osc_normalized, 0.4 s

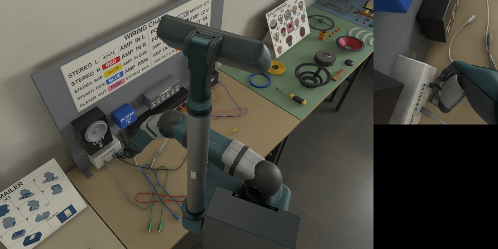R 186 684 46, -35 77 -52, 64 -21 -74, 0, tips 17 37 105, 18 58 108, 7 45 63. Base. Camera -473 30 1326, 59 24 -77, 38 -93 0

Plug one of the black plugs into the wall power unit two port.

[-0.008, -0.030, -0.016, 0.000, 0.000, 0.000, 1.00, -0.008, -0.016, 0.015, -0.005, 0.016, 0.020, 0.000, 0.000, 0.000, 0.000, 0.000, 0.000]
